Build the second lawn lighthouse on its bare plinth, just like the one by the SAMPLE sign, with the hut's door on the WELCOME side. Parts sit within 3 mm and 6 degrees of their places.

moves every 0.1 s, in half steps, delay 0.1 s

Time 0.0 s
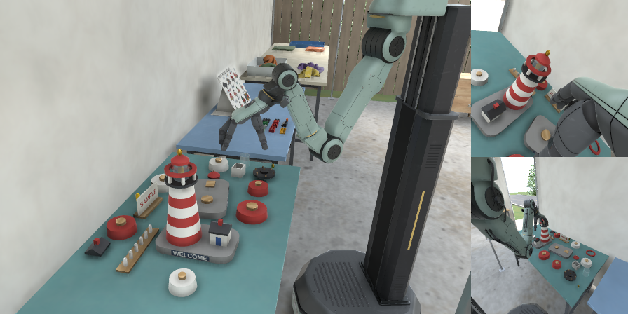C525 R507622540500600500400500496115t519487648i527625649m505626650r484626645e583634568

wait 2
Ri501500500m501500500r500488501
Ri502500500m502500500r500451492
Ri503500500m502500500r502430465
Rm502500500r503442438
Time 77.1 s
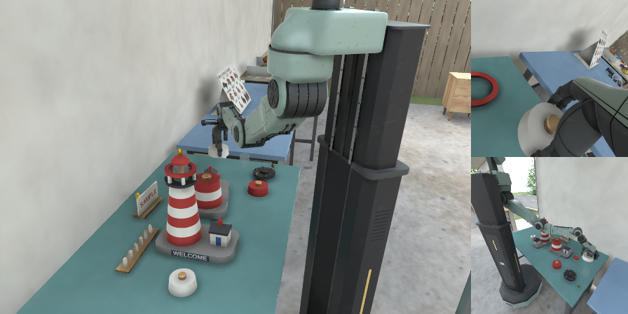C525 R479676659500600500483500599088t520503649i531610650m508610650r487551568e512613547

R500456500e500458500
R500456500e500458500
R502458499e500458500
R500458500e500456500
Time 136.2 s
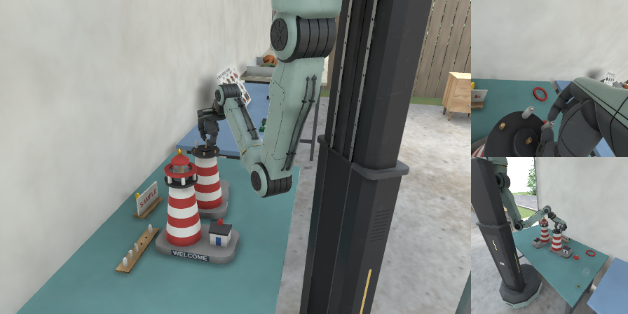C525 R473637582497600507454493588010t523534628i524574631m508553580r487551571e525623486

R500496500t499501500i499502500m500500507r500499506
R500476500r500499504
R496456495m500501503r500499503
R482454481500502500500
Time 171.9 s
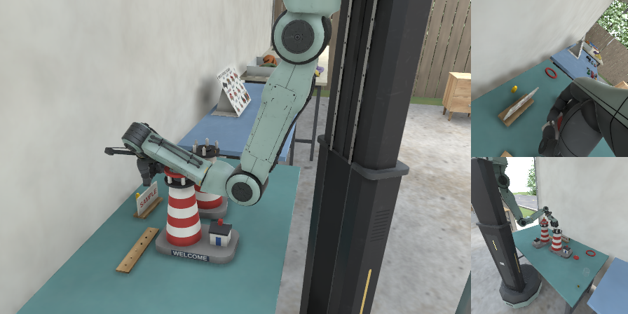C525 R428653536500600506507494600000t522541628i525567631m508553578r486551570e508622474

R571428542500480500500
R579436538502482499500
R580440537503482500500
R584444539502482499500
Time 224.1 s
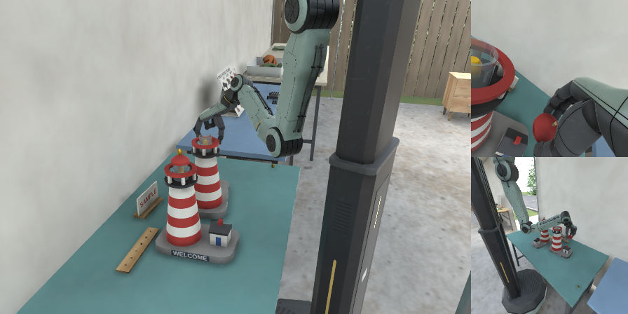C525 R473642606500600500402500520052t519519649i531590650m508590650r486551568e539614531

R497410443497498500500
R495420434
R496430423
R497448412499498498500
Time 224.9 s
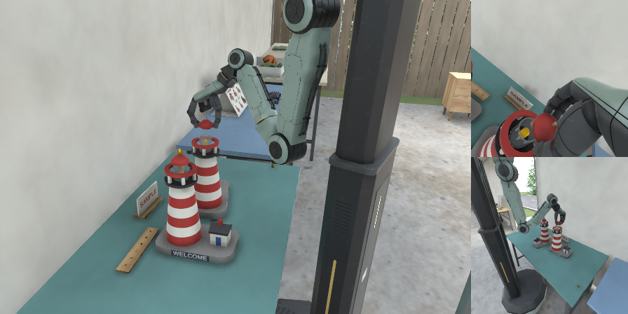C525 R472616573500600501402500518052t519519649i531590650m508590650r486551568e541616522

R499512493
R500502500498500501500
hold
hold
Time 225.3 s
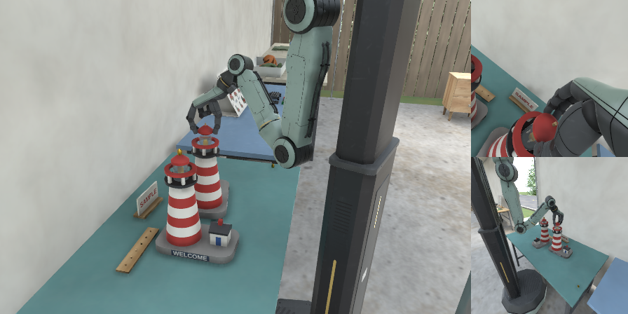C525 R472619570500600500402500518052t519519649i531590650m508590650r486551568e544616517

R497504500
R497510500502498499500
R498514501
R498514501
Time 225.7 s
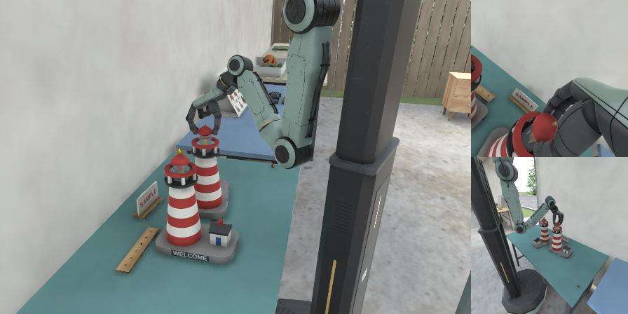C525 R471620570500600500402500518052t519519649i531590650m508590650r486551568e544616517

R500512500
R500510497
R500508500
R500504500
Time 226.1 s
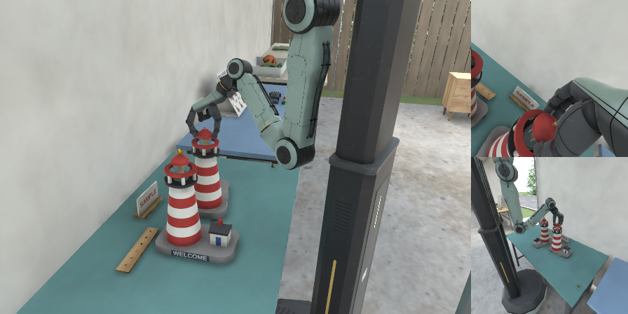C525 R471623570500600500402500517052t519519649i531590650m508590650r486551568e545616516

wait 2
R500500500t500510499m500495499
R500498500t500505500i500498500m500498500
Rt500499500i500501500m500501500
hold
Ri500501500m500501500
Rt500499500i500501500m500501500
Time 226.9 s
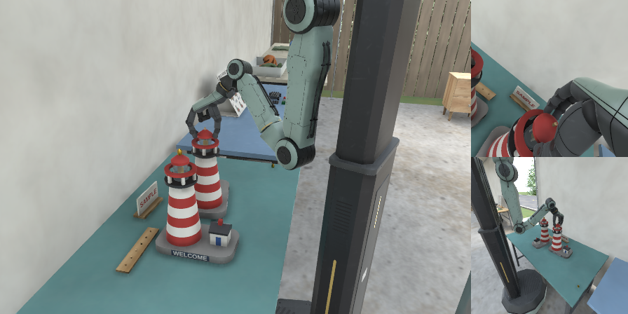C525 R471623570500600500402500517055t519518649i531591650m508592650r486551568e545616515

Rt500498500i500502500m500502500
R500498500t500494500i500506500m500506500r500499502
R500488500t500493500i500509500m500509500r500498506
R500474500i500508500r501499506
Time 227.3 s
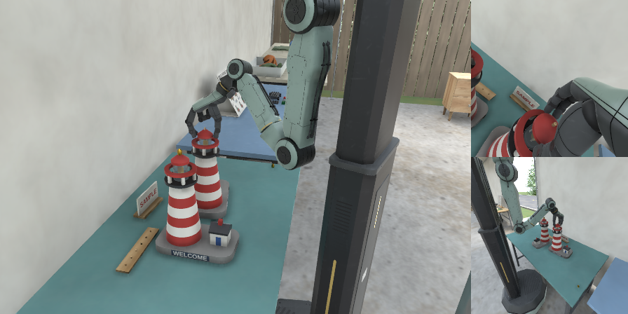C525 R471623570500600500401500517063t519514649i531595650m508596650r486551569e545616516

R500458500t500498500r501499507
R500448500r500499506
R500454500r500499505
R500464500
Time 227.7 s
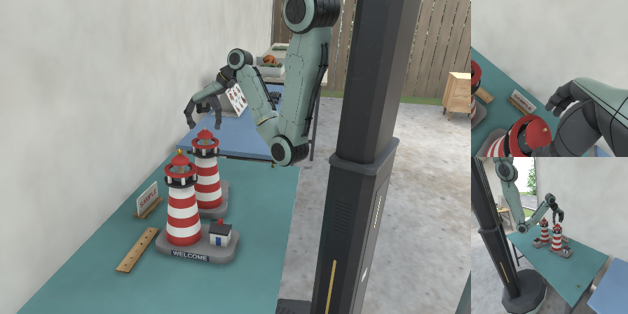C525 R471613570500600500402500517072t519510649i531601650m508601650r486549578e541616521

R500480500
hold
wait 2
Rt500498500i498504501m500494498
Rt500491501i495512502m499478488
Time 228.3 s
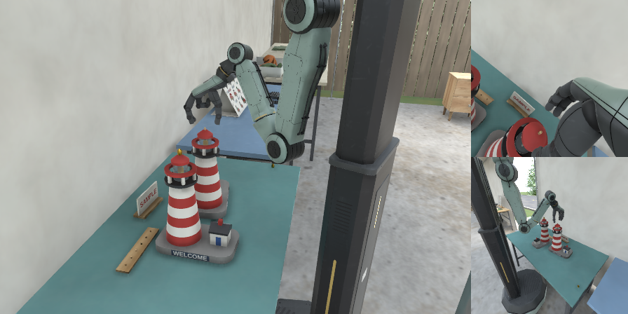C525 R471610570500600500402500517072t519510649i531601650m508601650r487548579e539615524

Rt500483500i493517500m499456463
Rt501482499i493514499m500461453
Rt501486498i494511497m501478457
Rt500493498i496506498m501494477
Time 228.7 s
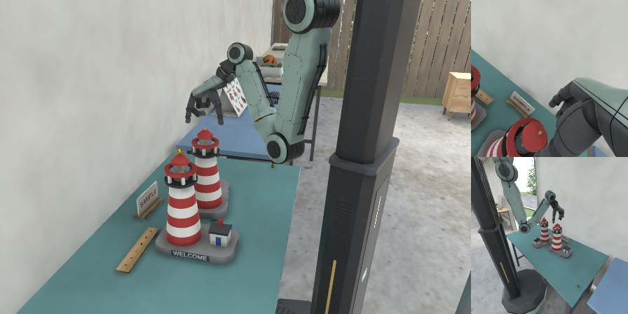C525 R471610570500600500402500517075t519497650i525617651m506564624r487548579e538615524

Rm501499490
hold
hold
hold
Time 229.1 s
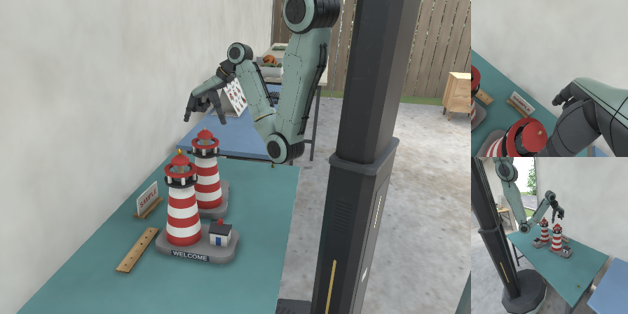C525 R471610570500600500402500517082t519487647i520625649m508552590r487548579e538615524

R513498518500508500500t500507501i500493501
R526498541500516500500t500511501i500489501
R541510562500524500500t500513501i500488501
R551524577501530502500t500511500i500490500
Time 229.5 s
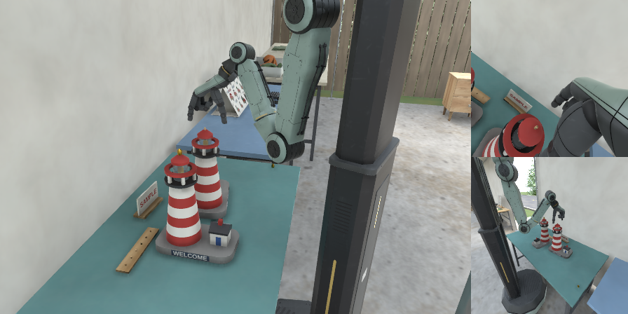C525 R474610574500600500403500523072t519494648i520617650m508553590r487548579e539615525

R555532582501532502500t500511500i500490500
R557538580502534499500t500510499i499490497
R557542580502532499500t500510494i500490491
R555546579502530499500t501511487i501490487
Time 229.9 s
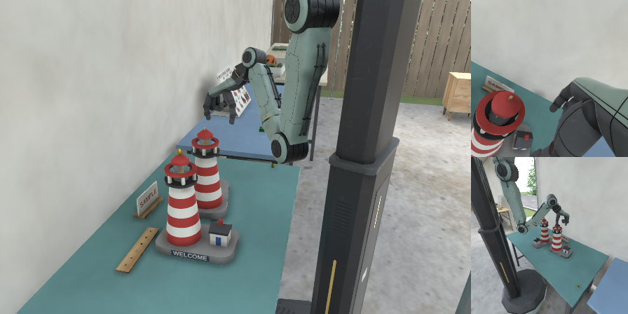C525 R486616591499600500411500545051t520508648i520603649m508553590r487548579e542615524

R556550576502528499500t502510482i502491484
R557554572502526499500t502506487i502491489
R556560568503524500500t501506493i502491495
R555564563504520499500t500507498i501490499
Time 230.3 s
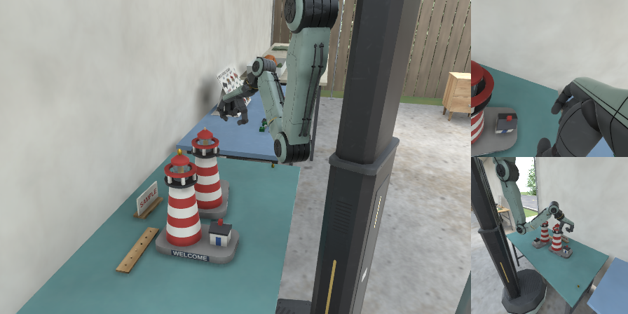C525 R498627608499600499422500563030t522522631i522589631m508553590r487548579e544616523

R553570557503518497500t500510499i500495500
R552574556502514499500t500503501i500500499
R550578554502512499500t501501499i501495499m500500498r500500499
R549578553503510500500t500497499i500499500m499500500r500500501
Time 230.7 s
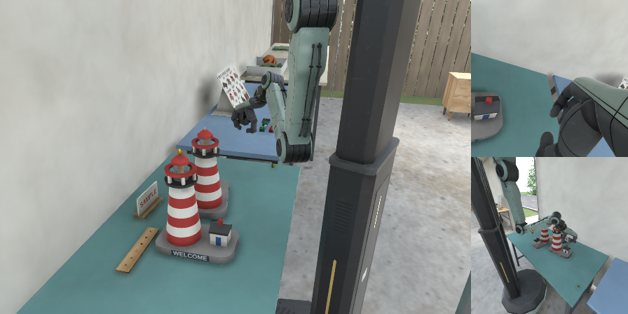C525 R510642621499600500431500573018t522530629i523581630m508553590r487548579e546616523

R549574556503510500500t500501499i500499501r500500501
R548570561503512497500t500501500i500499500m500500501
R548566567503512497500t501507498i501493497m500500497r500500497
R550564570503514500500t500501500i500500501m501500500r500500499
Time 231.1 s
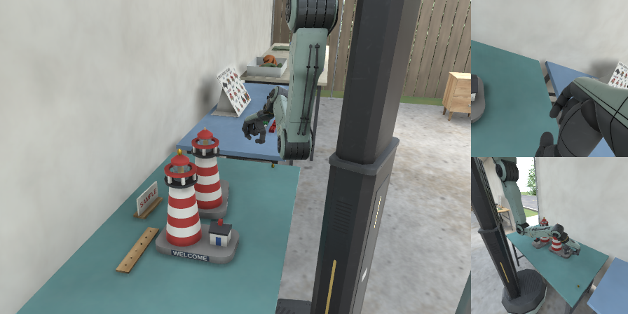C525 R521658634499600500438499578017t522530628i523579630m508552590r487548580e547615528

R554564567503516500500i500501501m500500501
R552566563502516499500t499500501i499504501r500500502
R553568560503516497500t500501501i500502500r500500501
R553568557503514497500
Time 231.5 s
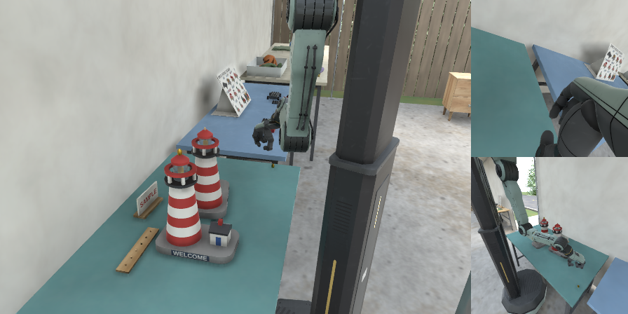C525 R532673649498600500447499585015t522532628i523578630m508552590r487548579e549613540

R548568548502512499500
R543568542503512500500
R533564533504510499500
R524556522503506497500
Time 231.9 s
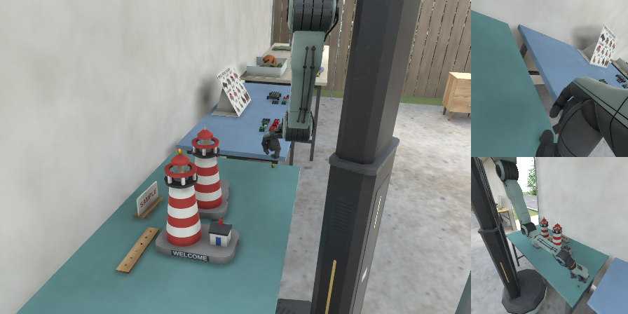C525 R543688660498600501455499589014t522533629i523580630m508552590r487548580e552608552

R512538511502504499500
R504516505
hold
R499500498
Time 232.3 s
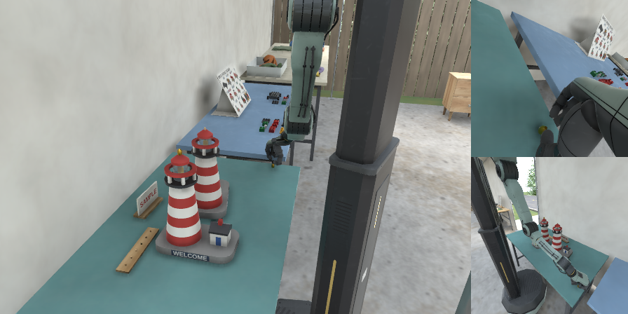C525 R547697663499600501458498591014t522533629i523580630m508552590r487548580e554605559

hold
hold
R498520501
R500536503t500502500i500498500
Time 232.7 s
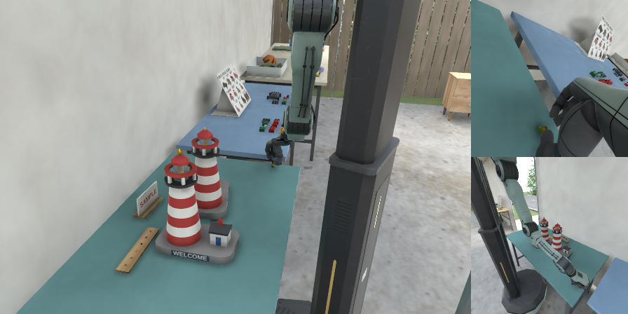C525 R547697663499600502458498591014t522533629i523580630m508552590r487548580e553605558

R501530502t500505500i500495500
R501514502
Ri501495500
R499500498i501495500
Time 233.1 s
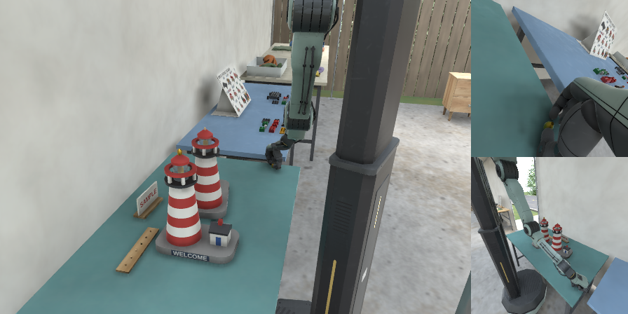C525 R547702663499600502458498591009t522536629i523577630m508552590r487548580e554603563

Rt500501499i501495500
Rt500502500i500495500
Rt500503500i500495500
Rt500499500i500499500
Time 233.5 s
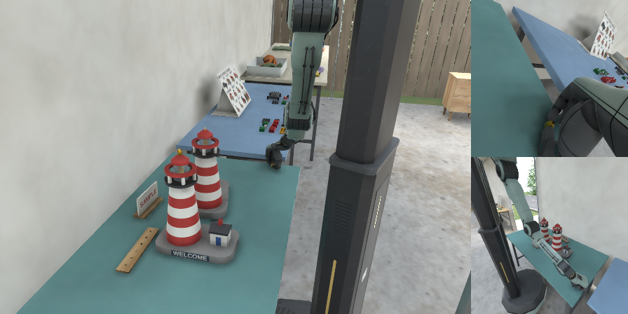C525 R547703663499600502458498591004t522539629i525570631m508552590r487548580e554603563

Rt500501498i500498498m500500498r500500498
Rt500502498m500499496r500500496
Rt501505498i501496498
Rt500504499m500500496r500500496
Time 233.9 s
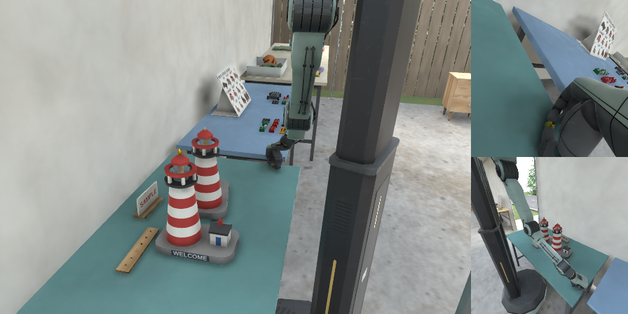C525 R547703663499600502458498591003t522538628i524569630m508552588r487549578e554603563

Rm500500496r500500497
Rm500500496r500500497
Rm500500496r500501497
Rm500500496r500501497
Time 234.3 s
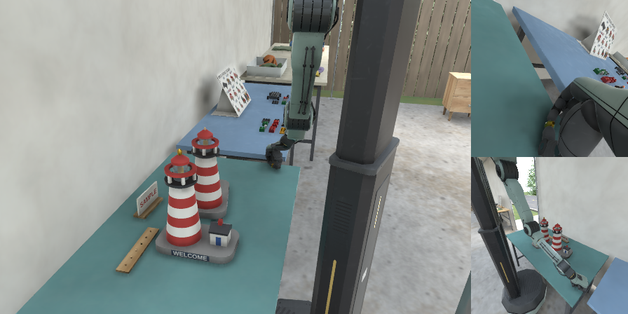C525 R547703663499600502458498591002t522539628i525569630m508552583r487549574e554603563

R500496500
R500484500m500501498r500501498
R497472497
R486460483500496500500
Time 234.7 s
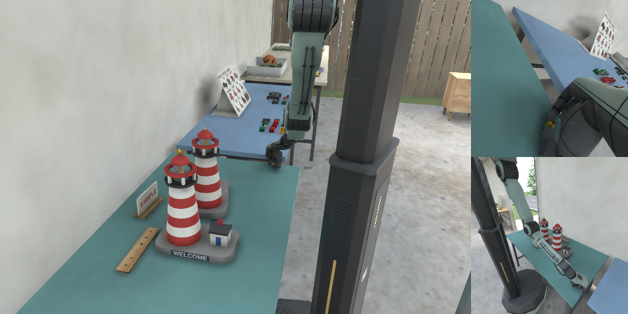C525 R547701663499600502458498591002t522539628i525569630m508552579r487550570e554604562

R474452472500492500500
R466448466500490500500
R458444459500488500500
R455440452500486500500
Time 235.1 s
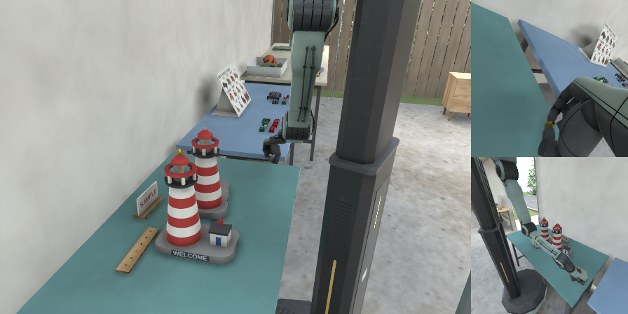C525 R542691658499600502454498589003t522539628i525569630m508553578r487550569e551609551

R448436444500486500500
R444432440498484501500
R442432436498482501500
R442432436498484501500
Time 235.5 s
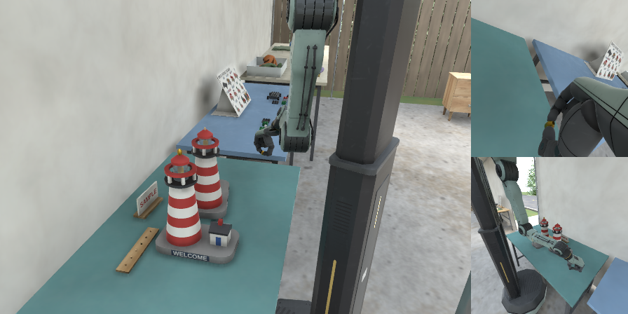C525 R531677646499600503445497583003t522539628i525569630m508553578r487550569e548613536

R441432435498484501500
R442434434498484501500
R442434431498484501500
R445434428498484501500
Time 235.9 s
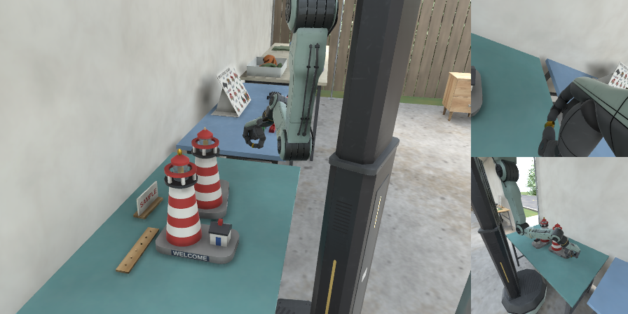C525 R518662632499600503435497576003t522539628i525569630m508553578r487550569e546615525

R448434429498486501500
R448434429498486501500
R450430430498488501500
R449428433497488503500
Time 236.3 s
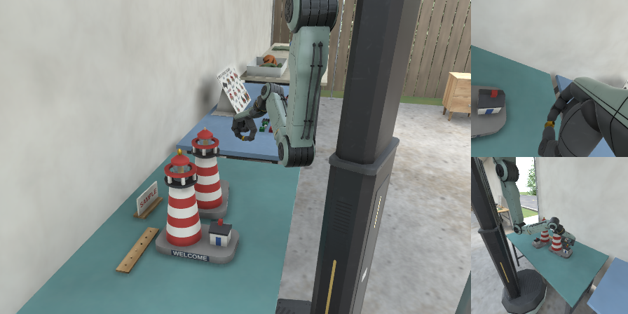C525 R506647616499600504428497569003t522539628i525569630m508553578r487550569e547616516

R450426437497488503500
R449424439498486501500
R446428435498484501500
R444432432497480500500
